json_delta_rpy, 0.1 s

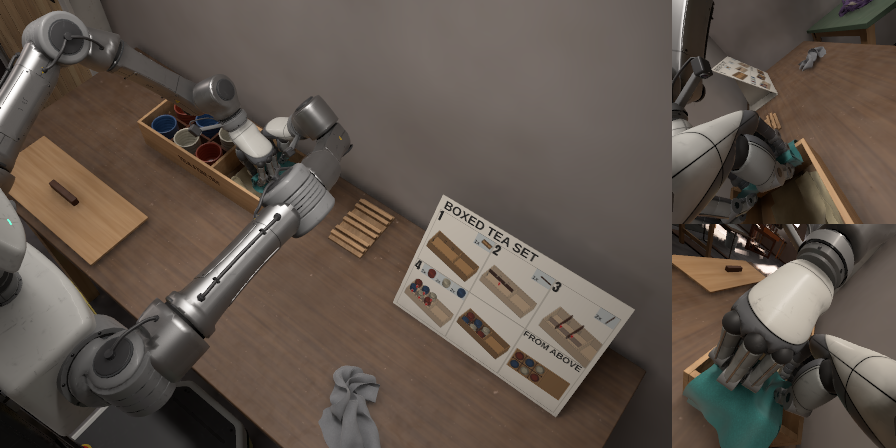R 724 59 111, 0 1 -100, -1 100 1, 1, tips 18 45 132, 24 61 134, 6 62 135, -12 58 131. L 644 59 112, 0 -2 -100, -1 100 -2, 0, tips 18 -45 132, 24 -62 135, 6 -61 135, -11 -58 131. Base. Camera 31 -696 1300, 43 36 -83, 62 -79 -2

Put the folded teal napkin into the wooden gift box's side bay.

{"right": {"position": {"x": 0.4, "y": 5.0, "z": -3.8}, "grip": 0.00}, "left": {"position": {"x": -0.4, "y": 5.1, "z": -4.0}}}
